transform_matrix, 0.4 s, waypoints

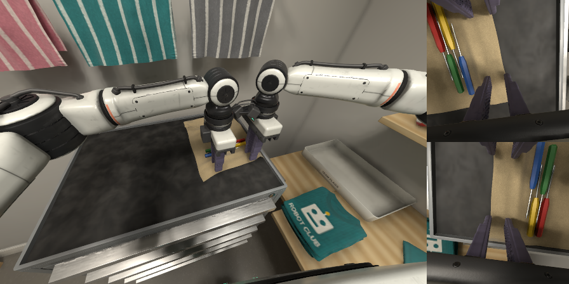R 455 -186 991, -1 0 -100, 99 14 -1, 25. L 428 -62 990, 0 1 -100, -99 -14 0, 25. Base. Head -8 45. Camera 151 -11 1373, 70 -10 -71, -14 -99 0
right matrix: -0.144 0.990 -0.007 0.455 0.990 0.144 -0.001 -0.186 0.000 -0.007 -1.000 0.991; gripper: 0.025
left matrix: 0.140 -0.990 0.002 0.428 -0.990 -0.140 0.007 -0.062 -0.007 -0.003 -1.000 0.990; gripper: 0.025
base: 0.000 0.000 0.000
head: -0.139 0.787

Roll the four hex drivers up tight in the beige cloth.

right matrix: -0.147 0.989 -0.006 0.457 0.989 0.147 -0.001 -0.188 0.000 -0.007 -1.000 0.975
left matrix: 0.148 -0.989 0.000 0.429 -0.989 -0.148 -0.002 -0.062 0.002 0.000 -1.000 0.975
head: -0.139 0.784
